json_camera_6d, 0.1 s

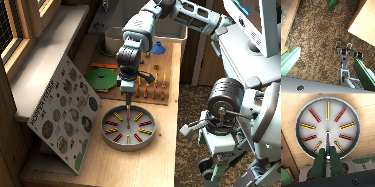R -48 27 1313, -3 75 66, -9 66 -75, 9. L 176 166 850, -4 74 67, -15 -67 73, 110. Base. Camera 1082, 4 -74 -67
{"right": {"position": [-0.048, 0.027, 1.313], "rotation": [0.996, 0.084, -0.043, -0.088, 0.657, -0.749], "gripper": 0.009}, "left": {"position": [0.176, 0.166, 0.850], "rotation": [-0.988, 0.070, -0.135, -0.147, -0.666, 0.732], "gripper": 0.110}, "base": [0.000, 0.000, 0.000]}

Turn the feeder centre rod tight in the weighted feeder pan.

{"right": {"position": [-0.048, 0.028, 1.313], "rotation": [0.996, 0.076, -0.037, -0.078, 0.660, -0.747], "gripper": 0.000}, "left": {"position": [0.176, 0.166, 0.851], "rotation": [-0.988, 0.070, -0.135, -0.147, -0.665, 0.732], "gripper": 0.110}, "base": [0.000, 0.000, 0.000]}
